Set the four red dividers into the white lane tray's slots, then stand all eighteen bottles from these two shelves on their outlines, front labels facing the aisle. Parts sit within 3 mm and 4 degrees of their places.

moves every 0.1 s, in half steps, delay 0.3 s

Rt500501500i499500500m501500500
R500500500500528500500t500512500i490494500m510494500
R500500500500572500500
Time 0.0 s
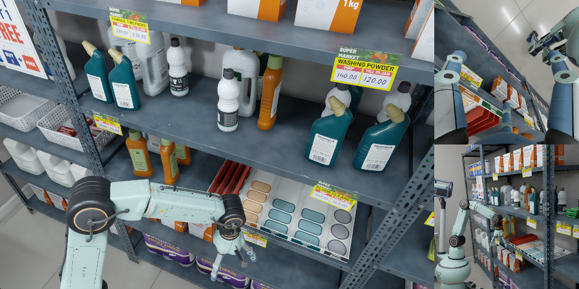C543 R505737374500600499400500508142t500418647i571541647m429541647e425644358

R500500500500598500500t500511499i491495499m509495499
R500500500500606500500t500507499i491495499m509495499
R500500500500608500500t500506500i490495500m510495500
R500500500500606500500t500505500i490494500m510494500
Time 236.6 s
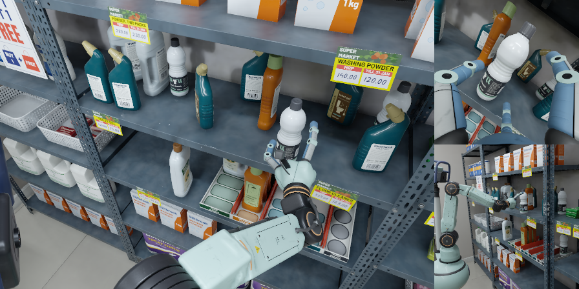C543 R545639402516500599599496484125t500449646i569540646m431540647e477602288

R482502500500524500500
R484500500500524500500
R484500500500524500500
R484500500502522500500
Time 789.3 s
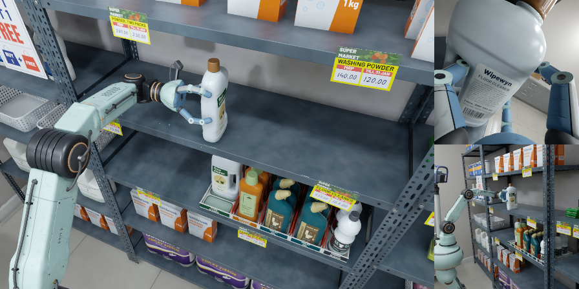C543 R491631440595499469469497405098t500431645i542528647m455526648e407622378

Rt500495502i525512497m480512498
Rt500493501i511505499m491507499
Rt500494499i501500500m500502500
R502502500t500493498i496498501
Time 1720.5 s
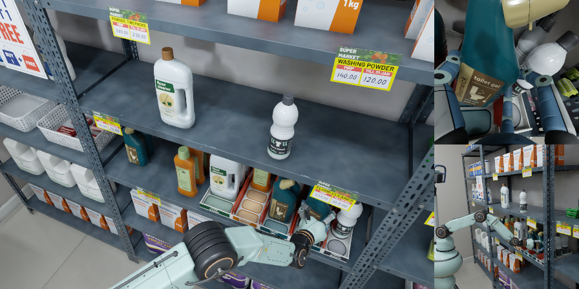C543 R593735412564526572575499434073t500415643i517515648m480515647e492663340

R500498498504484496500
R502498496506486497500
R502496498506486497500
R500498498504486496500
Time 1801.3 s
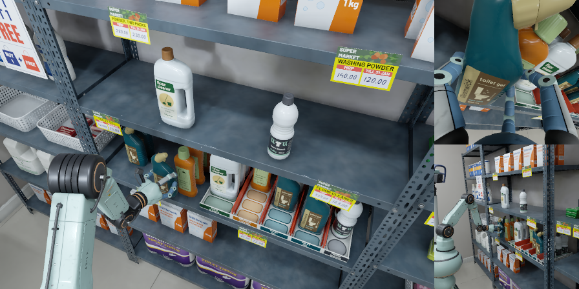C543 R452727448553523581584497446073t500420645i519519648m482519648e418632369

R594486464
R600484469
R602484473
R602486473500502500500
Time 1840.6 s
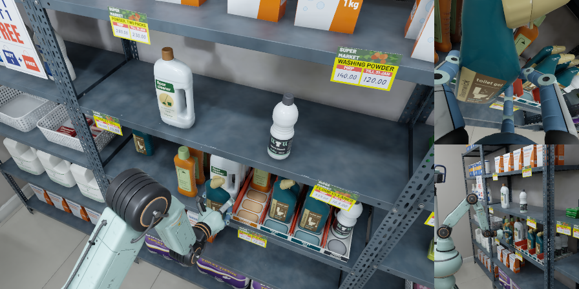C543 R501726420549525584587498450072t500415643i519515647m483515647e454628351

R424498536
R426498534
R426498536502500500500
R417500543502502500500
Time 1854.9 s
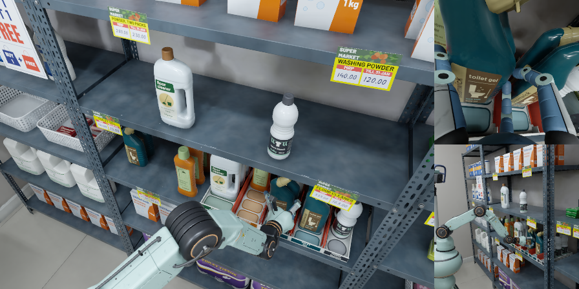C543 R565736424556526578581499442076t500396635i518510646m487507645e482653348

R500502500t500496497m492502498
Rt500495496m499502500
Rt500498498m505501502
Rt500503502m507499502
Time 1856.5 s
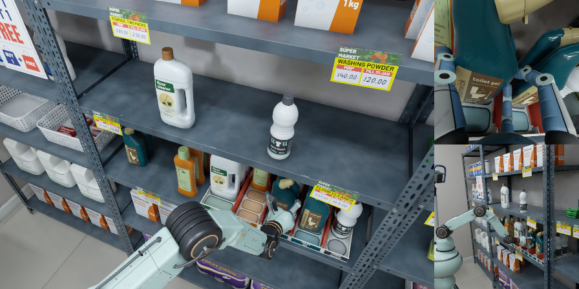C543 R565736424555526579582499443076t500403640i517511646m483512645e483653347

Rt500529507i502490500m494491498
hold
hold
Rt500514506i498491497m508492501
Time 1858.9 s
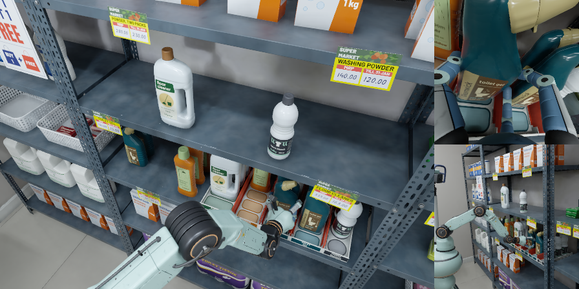C543 R565736424555527579582499443074t500418643i517517648m476516646e482652347

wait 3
R500496498
R498494498498500500500
R496490498496500500500
R494486497494500501500
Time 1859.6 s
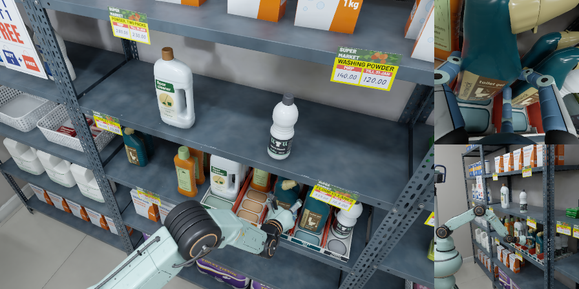C543 R565735424555527579582499443074t500418643i517517648m475516646e482652347

R489474487494500501500
R485462474494500501500
R480454466
R476454463
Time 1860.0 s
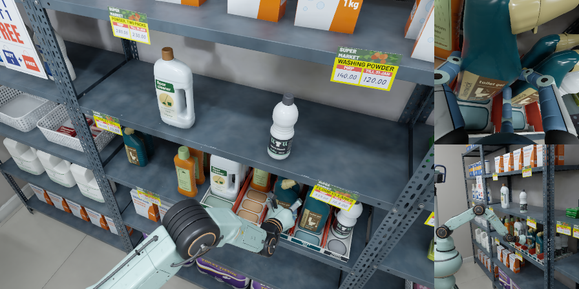C543 R565733424556529578582497443074t500418643i517517648m475516646e481649347

R468458476
R458464495502502500500
R443472510
R430480514
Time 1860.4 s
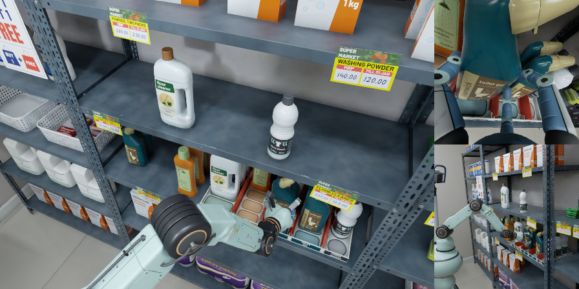C543 R560725417556532577582495443074t500418643i517517648m475516646e476639342

R422486516
R415492519500502502500
R409496520
R407498522
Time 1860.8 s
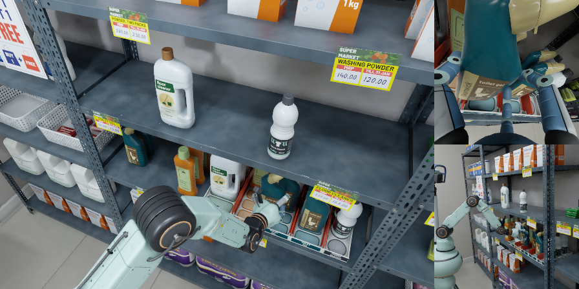C543 R548719418556531577581495442074t500418643i517517648m475516646e468631342

R411500520
R415502519
R419502519502500500500
R421504520
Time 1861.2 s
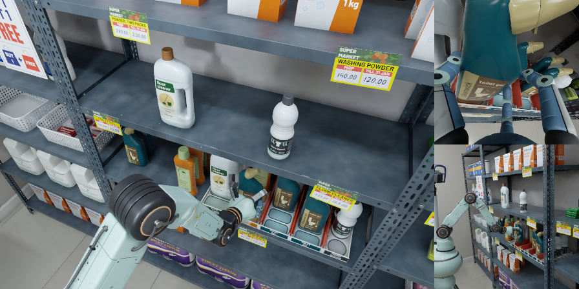C543 R529718423557532576581495441074t500418643i517517648m475515646e458625345

R419504519
R415504519500502502500
R407506522
R399508523
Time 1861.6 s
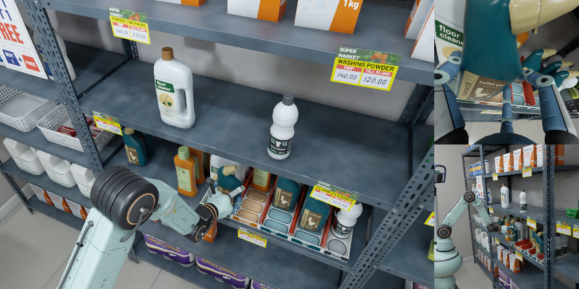C543 R511719427557531576581495441074t500418643i517517648m475515646e449623349

R397508525502500500500
R397510525
R398512529
R400510533
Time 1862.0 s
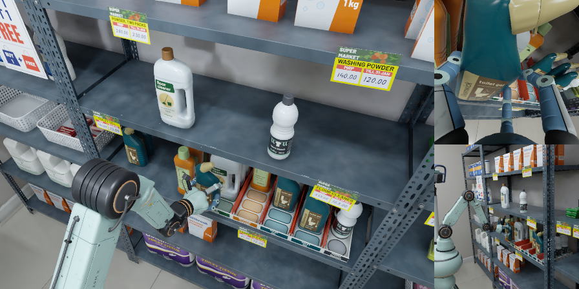C543 R493721431558532575580496440074t500418643i517517648m475515646e439622354

R401510539502502502500
R405508544
R418510553
R431508563
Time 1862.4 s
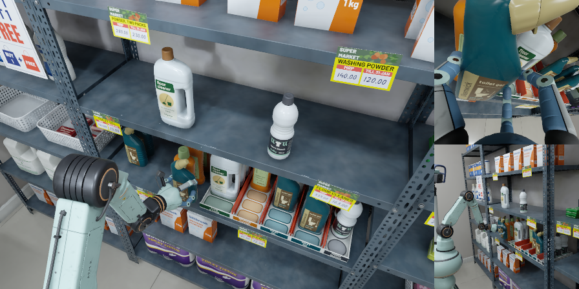C543 R468724439558531575580496440074t500418643i517517648m475515646e426624360

R450508575500502502500
R469506585
R486506595502502500500
R497506600502502500500
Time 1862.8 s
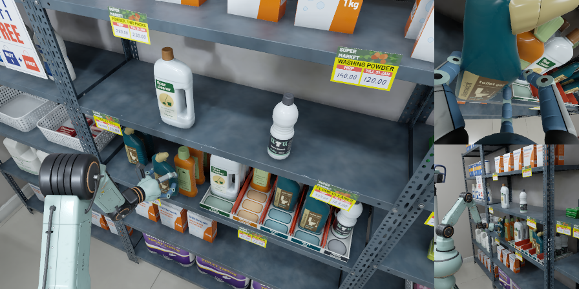C543 R450726451559531575579496439074t500418643i517517648m475515646e415629367

R507504605502502502500
R511502604502502502500
R515502602502502500500
R515504598502502500500
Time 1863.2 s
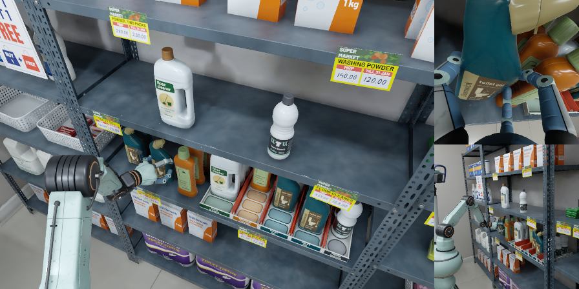C543 R446728472561531573577496436074t500418643i517517648m475515646e412639375

R514506578
R510508555502500500500
R507512527
R505516509
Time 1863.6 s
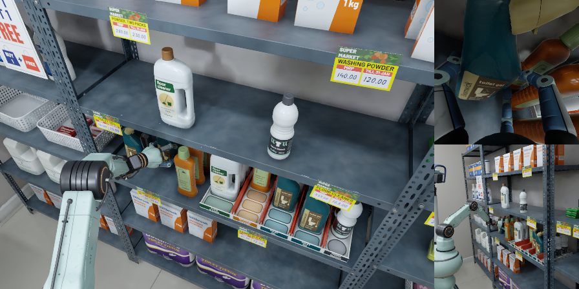C543 R448729494563531571575496434074t500418643i517517648m475515646e412654384

R504518500
R502518500
R500512500
hold
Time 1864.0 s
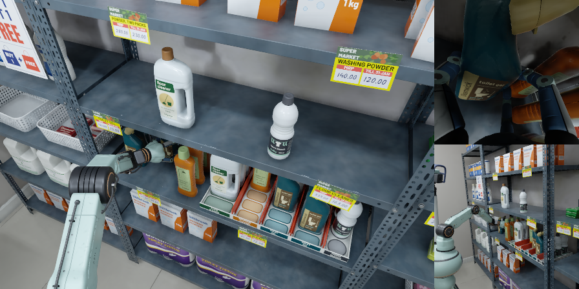C543 R450733502564531571575496434074t500418643i517517648m475515646e412663388

hold
hold
hold
hold
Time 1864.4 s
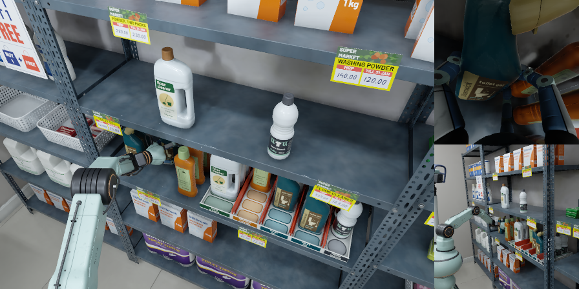C543 R450736502564531571575496434074t500418643i517517648m475515646e412665389

hold
hold
R500496498
hold
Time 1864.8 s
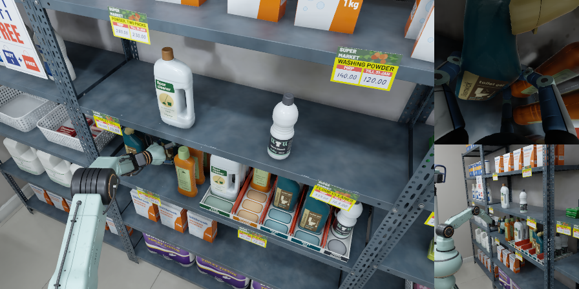C543 R450736502564531571575496434074t500418643i517517648m475515646e412665389

R500496498
hold
hold
R500500498
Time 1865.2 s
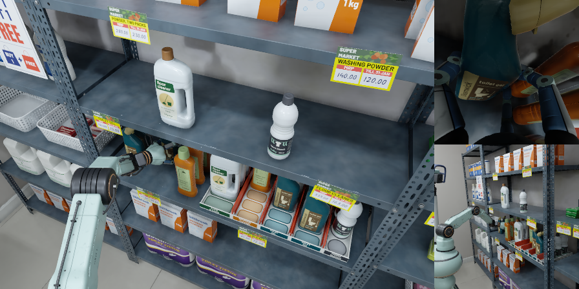C543 R450736502564531571575496434074t500418643i517517648m475515646e412664388

R500502498
hold
hold
hold
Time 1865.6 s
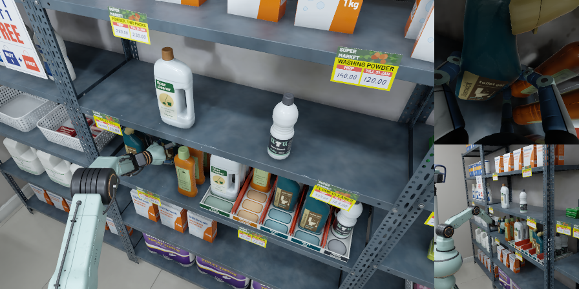C543 R450736502564531571575496434074t500418643i517517648m475515646e412664388

hold
hold
R500500500t500493499i512507500m487508500
Rt500490496i511506499
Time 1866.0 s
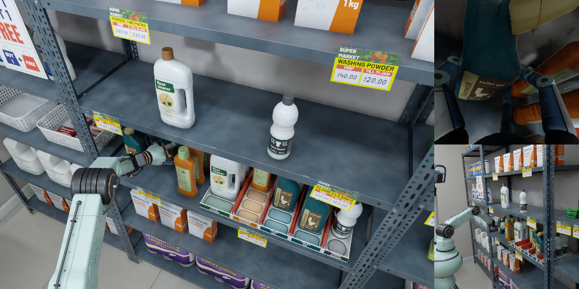C543 R450736502563531571575496434074t500418643i517517648m475515646e412665389

Rt500488495i510505498
Rt500486493i512506499m492505500
R500502500t500495498i510503500m499500500
Rt500498501i508500501m501498501
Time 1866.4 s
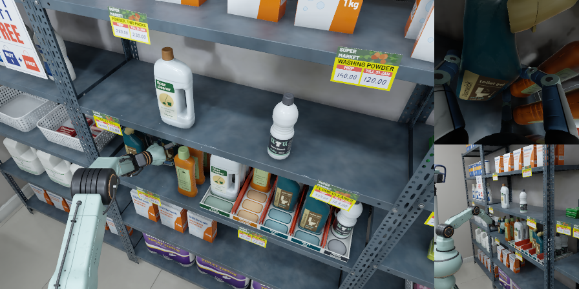C543 R450736502564531571575497434092t500411641i525521647m466521646e412665389

R500502500t500500501i504497500
Rt500498500m502498501
Rt500498499
Rt500499500i500499500
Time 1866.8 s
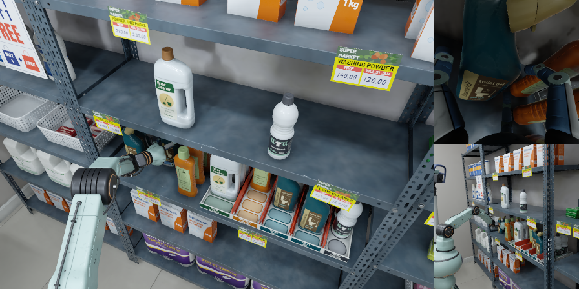C543 R450736502563531571575497434106t500402638i535523647m463522646e413665389

hold
Rt500501500
R498500496t500501500
R486500478t500501500
R472498459
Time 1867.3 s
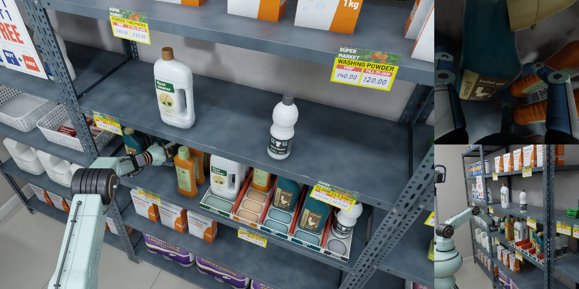C543 R450736502563531571575497434105t500400638i536521647m464520647e412665389

R466498442
R466500428
R477500413498498500500t500499500
R493498401500496500500
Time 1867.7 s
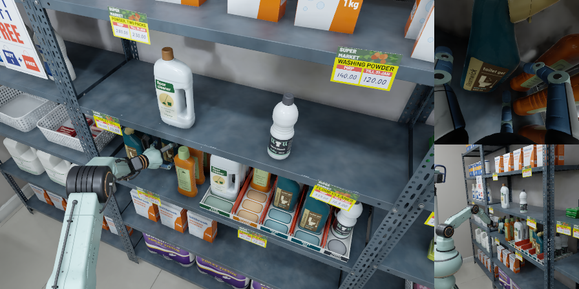C543 R446736496563531571575497434104t500402638i536521647m464520647e411661387

R506496394502494498500
R516498393502492496500
R529498401504494496500
R542496412506494497500t500501500
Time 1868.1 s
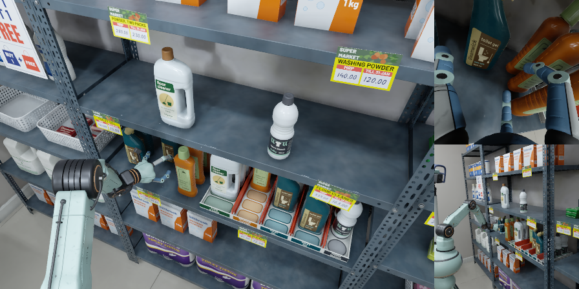C543 R442736476561530573577497437105t500401638i536521647m464520647e409648381

R561496420508494497500
R577494426509492495500
R586494433509492495500
R591494438508492497500
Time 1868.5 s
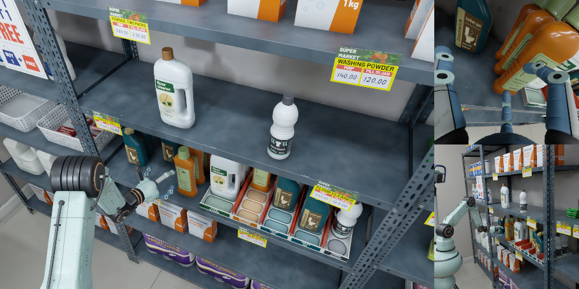C543 R448735455557526578581498442105t500401638i536521647m464520647e414639376

R593492440508492497500t500499500
R595492440508492497500
R595494442508492497500
R595494442508490497500
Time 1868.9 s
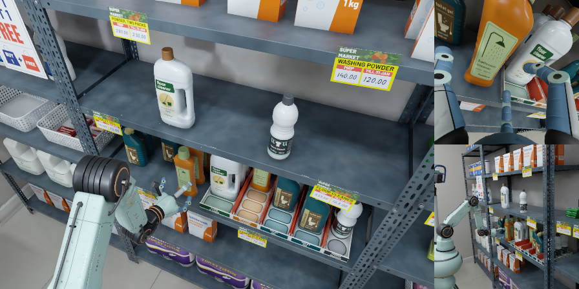C543 R467734440552519583585499447104t500402638i536521647m464520647e429637372

R593492442510490497500t500501500
R593492440510490497500
R593492442508490497500
R593494442508492497500
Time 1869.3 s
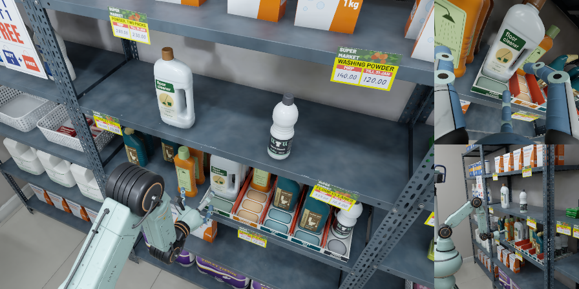C543 R488732427547513588588500453105t500401638i536521647m464520647e450638365

R593494444510492497500
R584492449510490497500
R565494459506492499500t500499500
R543496473504496498500
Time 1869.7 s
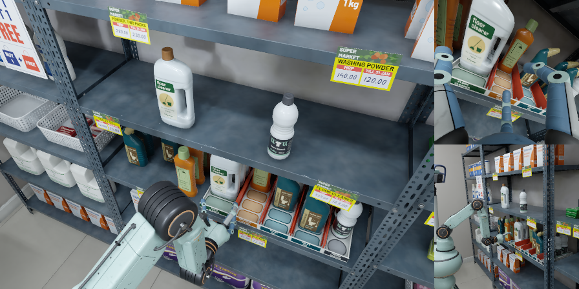C543 R508730414541505591591502459104t500402638i536521647m464520647e469641353

R521500488
R506500497
Rt500501500
hold
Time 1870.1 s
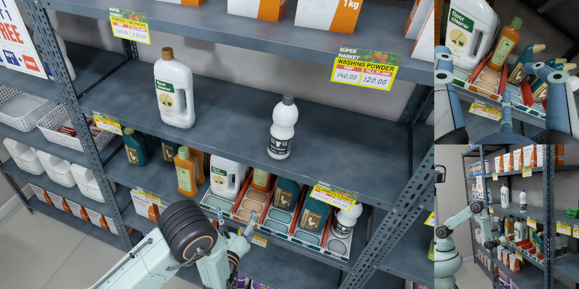C543 R521729405536501593593502464105t500400638i536521647m464520647e480644342

Rt500512506i510505500m490506500
Rt500519508i520511500m480512500
Rt500519507i519511500m480512500
Rt500516503i515509499m485509499
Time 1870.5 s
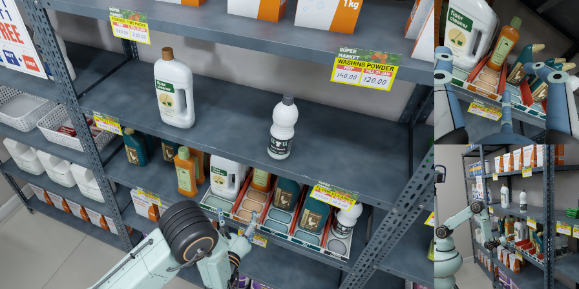C543 R521729405536501593593502464104t500402638i536521647m464520647e481644342

Rt500515501i510506499m489506499
Ri508505500m492504500
Rm495503500
hold
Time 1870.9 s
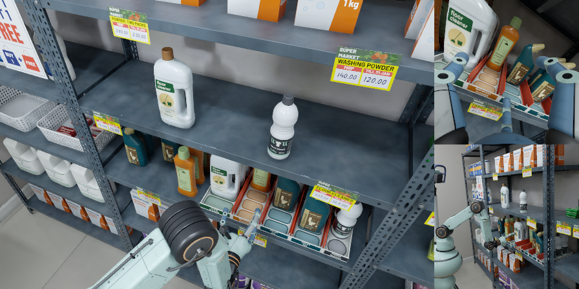C543 R521729405536501593593502464121t500425646i556532647m443533647e481644342

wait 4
R500502502
hold
hold
hold
R508500519
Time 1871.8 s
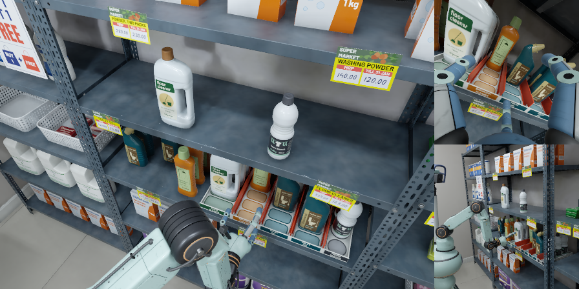C543 R521729405536501593593502464125t500433647i563536647m437536647e481644342

R518500542
R525500561
R529500570
R527500567
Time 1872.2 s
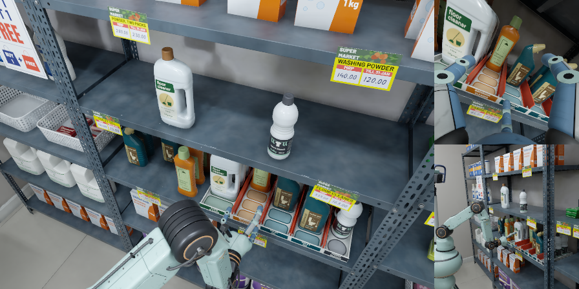C543 R522729408536500593593502464125t500433647i563536647m437536647e480645343

R525500561500500502500
R525500561
R526502559500500500500
R524502557
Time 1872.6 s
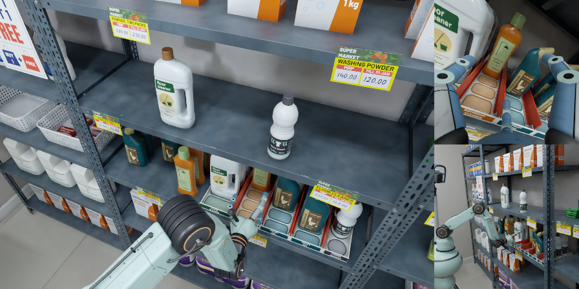C543 R529729423536500593593502464125t500433647i563536647m437536647e479648349

R522500557500500500500
R519500548
R516500536
R508500521
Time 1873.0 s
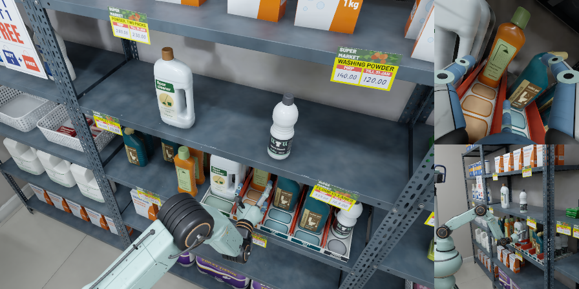C543 R534729436536500593593502464125t500433647i563536647m437536647e478653353

hold
hold
hold
hold
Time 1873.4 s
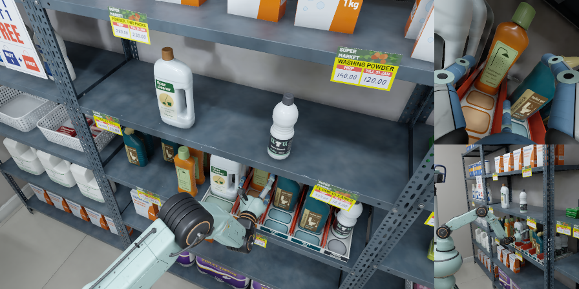C543 R537729443536500593593502464125t500433647i563536647m437536647e477656356

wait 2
R510500521
R520500542
R524502555
R524500559
R522500559
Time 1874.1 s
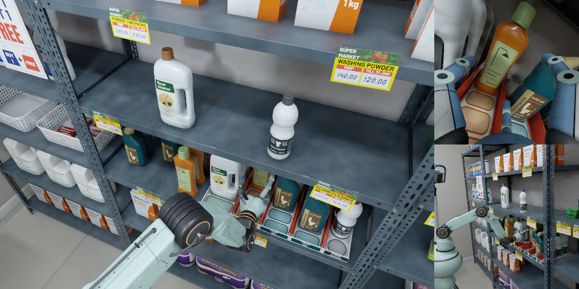C543 R538729445536500593593502464125t500433647i563536647m437536647e477657357

R520500555
R517500548
R514500538
R508500521
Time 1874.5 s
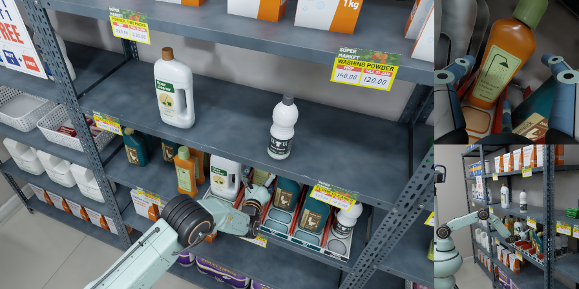C543 R543729457536500593593502464125t500433647i563536647m437536647e477664361

hold
hold
hold
hold
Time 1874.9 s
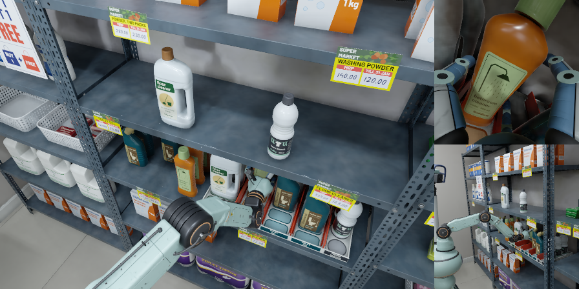C543 R546729465536500593593502464125t500433647i563536647m437536647e477670364

Rt500517501i487492502m513492502
Ri485491502m515492502
Rt500516500m514492501
Rt500517499i487492500m511493500
Rt500518499i486489500m512490499
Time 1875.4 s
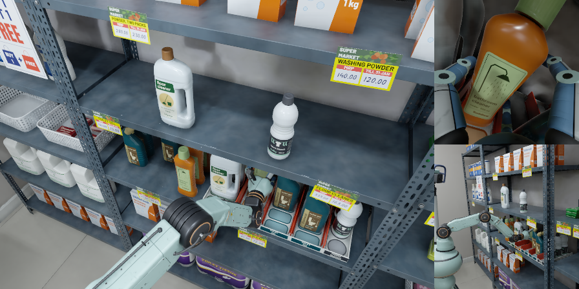C543 R546729465536500593593502464112t500440647i557533648m443533648e477670364

Ri484485499m514487499
Ri485482499m515484499
Ri486480498m516481498
Ri488479497m514479497
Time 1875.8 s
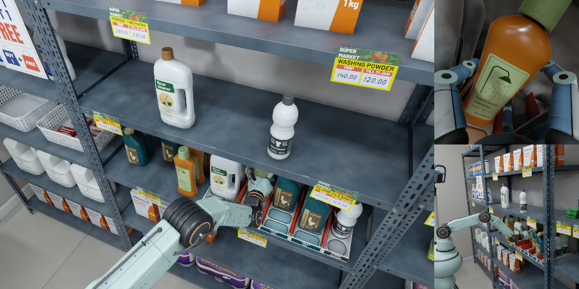C543 R546729465536500593593502464098t500443647i548531648m451531648e477670364

hold
hold
hold
hold
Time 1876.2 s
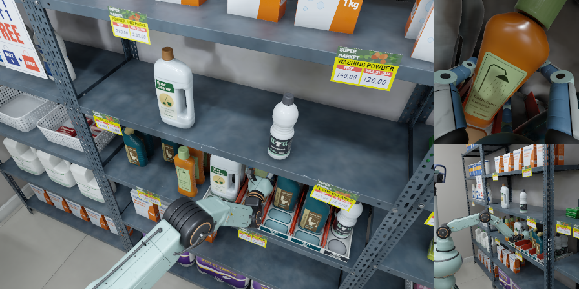C543 R547729465536500593593502464093t500440647i545525648m455526648e477670364

hold
R500492500
R500488500
R500488500
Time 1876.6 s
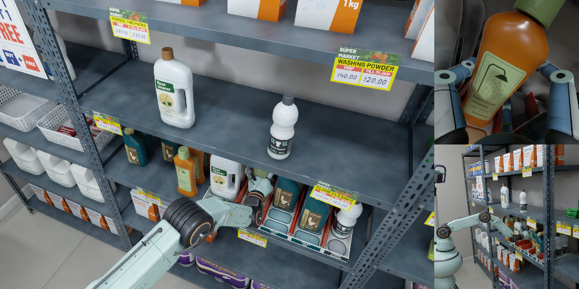C543 R546729465536500593593502464092t500439647i544524648m456525647e477670364

hold
hold
R500496500
hold
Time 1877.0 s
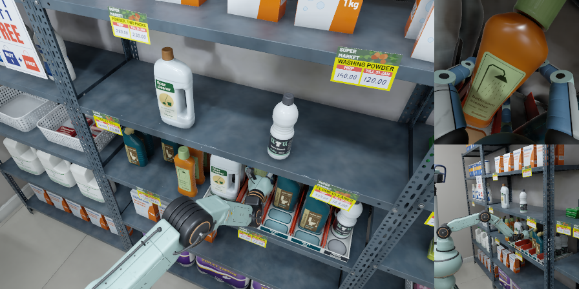C543 R546728465536501593593502464092t500438647i543524648m455524647e477669364

hold
hold
R498494496
R497490494
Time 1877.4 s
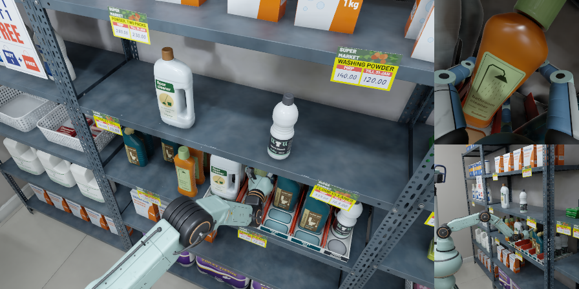C543 R547728465536501593593502464092t500438647i543524648m455524647e477669364

R493486489
R492482483502500500500
R487476470
R482472460
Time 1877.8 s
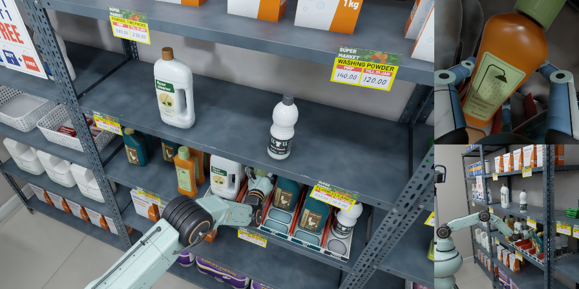C543 R546727465536500593593502464092t500438647i543524648m455524647e477668363

R481470456
R479470453
R477468451
R475468449500498500500
